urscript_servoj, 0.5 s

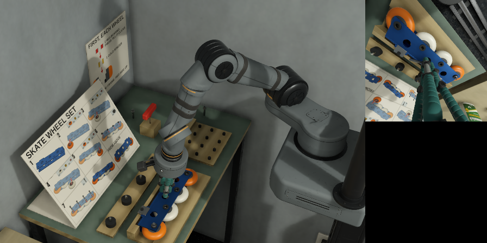R joints 25 -76 49 110 -33 24 164, 473 187 72, 15 -7 -99, -99 7 -15, 11. Torso joints 900. Base. Camera -27 1135 1304, 32 -68 -66, -90 -43 1
servoj([0.4396, -1.3192, 0.8606, 1.9146, -0.5728, 0.4208, 2.8569])
rq_move(234)
set_torso([0.900])
set_base([0.000, 0.000, 0.0000])

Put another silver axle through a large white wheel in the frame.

servoj([0.5246, -1.5012, 0.8737, 1.8688, -0.8111, 0.5222, 2.7702])
rq_move(244)
set_torso([0.896])
